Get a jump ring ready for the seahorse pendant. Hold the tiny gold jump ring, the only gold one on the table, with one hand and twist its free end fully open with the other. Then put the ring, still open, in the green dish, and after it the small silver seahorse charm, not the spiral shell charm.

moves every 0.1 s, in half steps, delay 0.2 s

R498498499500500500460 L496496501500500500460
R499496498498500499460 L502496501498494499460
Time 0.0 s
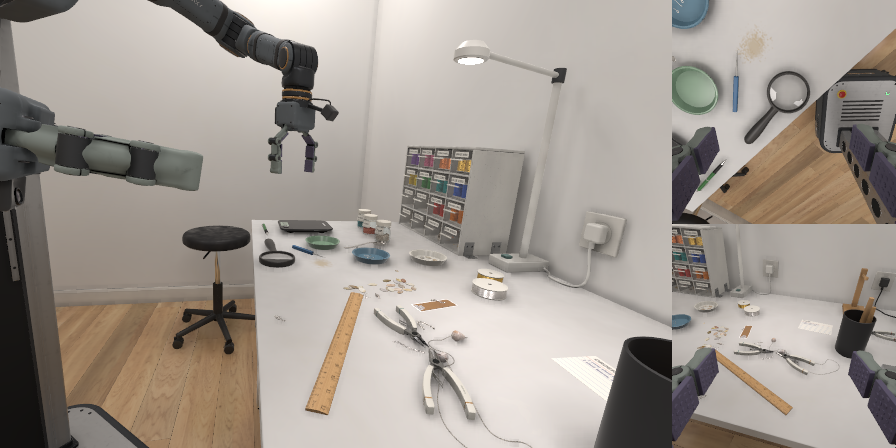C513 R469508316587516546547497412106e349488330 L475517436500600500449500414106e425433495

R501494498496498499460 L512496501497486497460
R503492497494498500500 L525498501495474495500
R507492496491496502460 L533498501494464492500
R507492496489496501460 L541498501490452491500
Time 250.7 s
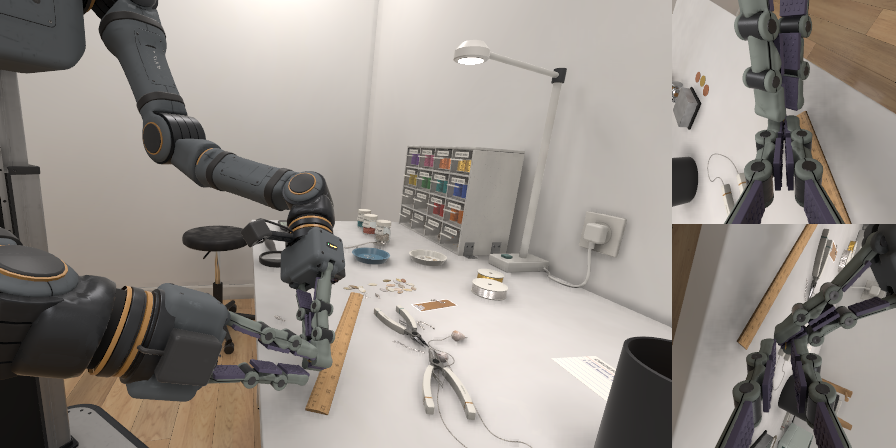C513 R490556324575544549528411537014e379495325 L496558331513563424436564542000e419503415

R492494498
hold
hold
R485490494 L501492517
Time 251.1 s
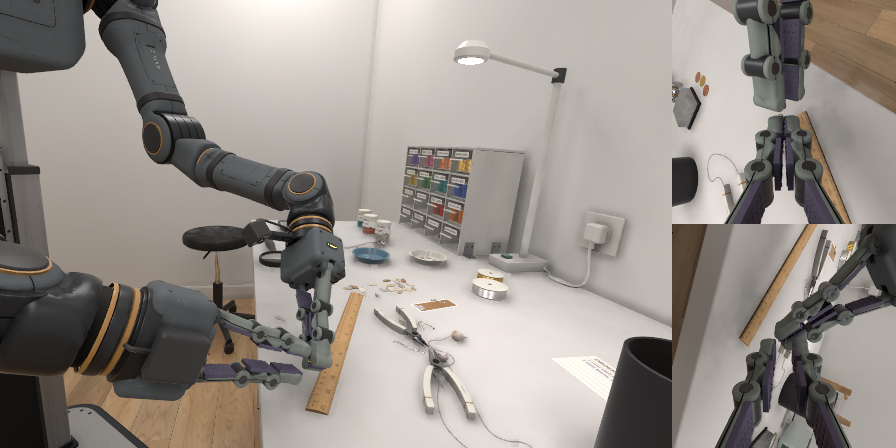C513 R488555323575544549528411537014e377497325 L496558331513563424436564542000e419503415

R473482484 L503486534
R458474474 L504482559502500499500
R449468465 L501482577505500495500
R444464453 L501488600511498491500
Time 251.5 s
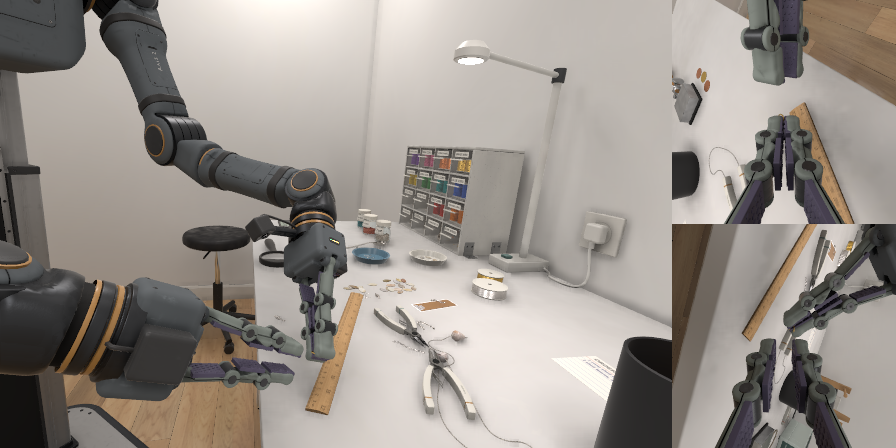C513 R486553321575544549528411537014e374499326 L496556335514563424436564542000e419504417

R443462445 L498494612516498486500
R447462444 L495500621524498482500
R452466447 L497500624527498478500
R461470454 L497500624531498478500
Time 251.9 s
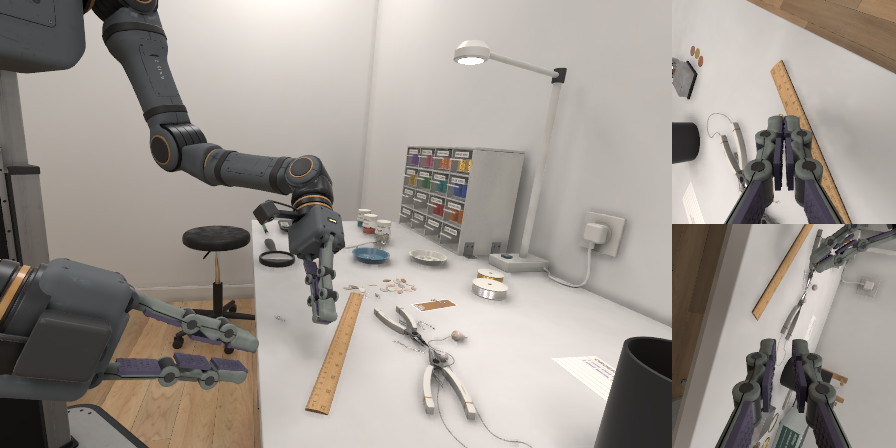C513 R476547312575544548528412537014e364504325 L497555354519568429439565546000e415507430

R467476462 L497500624533498478500
R475482470 L497500624535498479500
R481486478 L497502622536498477500
R489490489 L498500620537498477500
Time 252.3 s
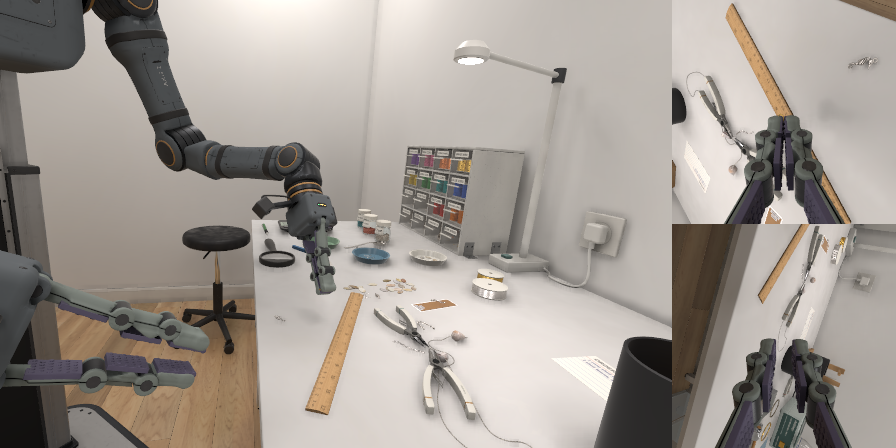C513 R469542304575544549528411537014e358505320 L496555377530577444448562558000e409508446

L498500618539498480500
L498500618541498480500
L496500617540498482500
L496500617540498482500
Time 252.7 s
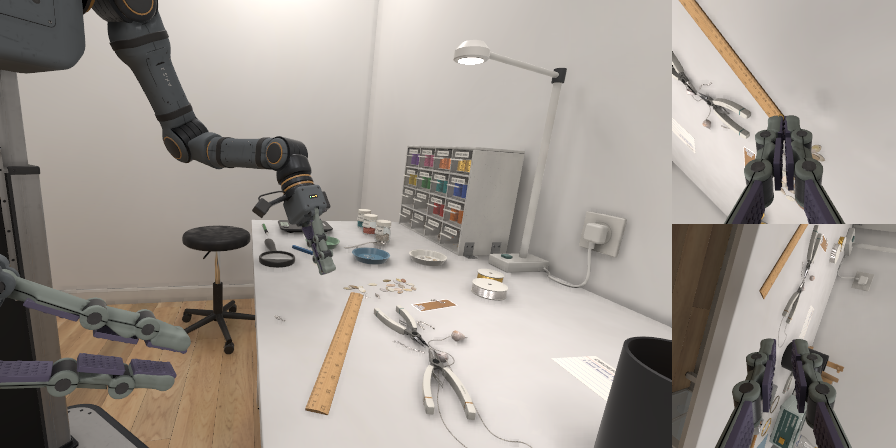C513 R467541302575544549528411537014e356505318 L496555398541583463455554571000e405504463

L496498617540500484500
L497498622542500485500
L497498624543498487500
L496498626543498487500
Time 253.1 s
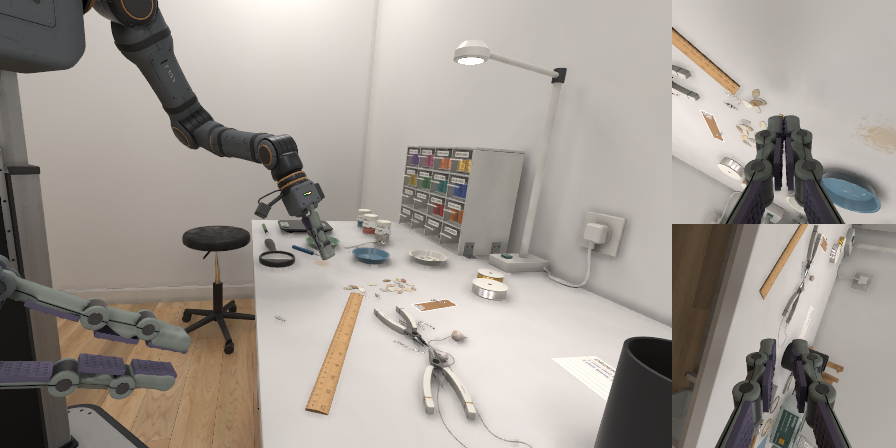C513 R467541302575544549528411537014e356505318 L495555420550585484460539583000e403495477

L496498628541498488500
L496496628540498490500
L496496628538498492500
L496496626533498495500
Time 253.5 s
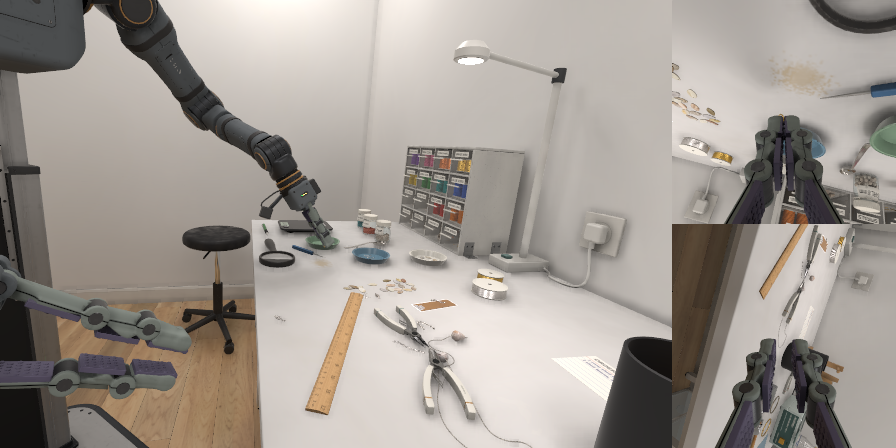C513 R467541302575544549528411537014e356505318 L495555440556583503462522590000e405483489

L495496621528498495500
L494500610519498497500
L495506594513498499500
L496520565
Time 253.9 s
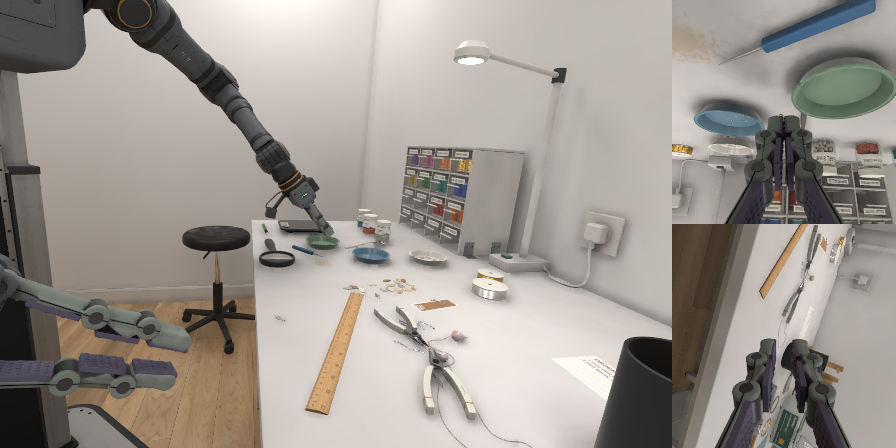C513 R467541302575544549528411537014e356505318 L494555465560577522462504592000e412465498

L497532541502498501500
L497534520
L496530507
L496520499
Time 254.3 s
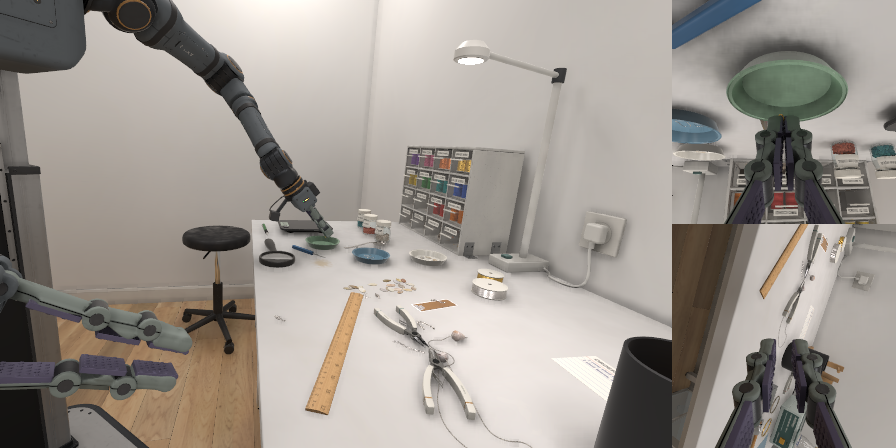C513 R467541302575544549528411537014e356505318 L494560477559576525461500592000e415458499

L497514497
hold
hold
hold
